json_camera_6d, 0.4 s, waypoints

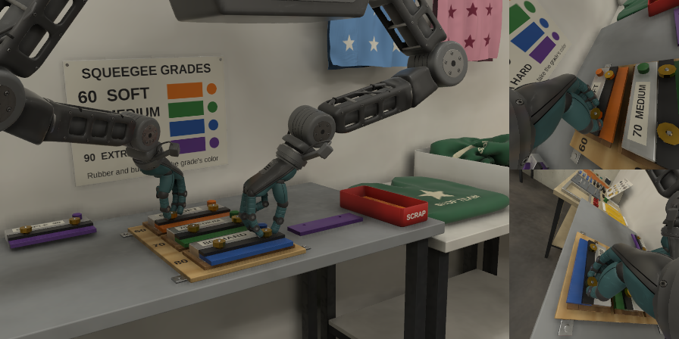R 22 117 1065, 4 98 20, -97 9 -23, 17, tips 14 30 124, 24 62 125, 7 62 125, -10 42 57. L -185 94 1207, 4 98 20, -29 20 -94, 30, tips 14 -25 124, 23 -70 125, 6 -70 125, -10 -40 66. Base. Camera 1236, -3 -98 -21
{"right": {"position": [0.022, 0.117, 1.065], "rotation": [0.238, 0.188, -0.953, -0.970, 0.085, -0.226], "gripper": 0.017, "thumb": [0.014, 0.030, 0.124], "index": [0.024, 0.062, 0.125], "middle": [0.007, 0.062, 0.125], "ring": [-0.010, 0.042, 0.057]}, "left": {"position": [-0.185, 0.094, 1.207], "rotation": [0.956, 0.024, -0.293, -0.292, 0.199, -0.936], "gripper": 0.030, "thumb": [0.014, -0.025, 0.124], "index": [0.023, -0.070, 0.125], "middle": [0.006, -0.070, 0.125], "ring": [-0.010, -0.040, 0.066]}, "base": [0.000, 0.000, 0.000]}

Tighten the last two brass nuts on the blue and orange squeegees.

{"right": {"position": [0.022, 0.116, 1.064], "rotation": [-0.563, 0.189, -0.804, -0.826, -0.090, 0.557], "gripper": 0.002, "thumb": [0.018, 0.041, 0.121], "index": [0.023, 0.056, 0.123], "middle": [0.006, 0.058, 0.123], "ring": [-0.010, 0.042, 0.057]}, "left": {"position": [-0.187, 0.094, 1.207], "rotation": [0.853, -0.133, 0.504, 0.520, 0.160, -0.839], "gripper": 0.020, "thumb": [0.015, -0.029, 0.124], "index": [0.023, -0.064, 0.125], "middle": [0.006, -0.063, 0.125], "ring": [-0.010, -0.040, 0.066]}, "base": [0.000, 0.000, 0.000]}
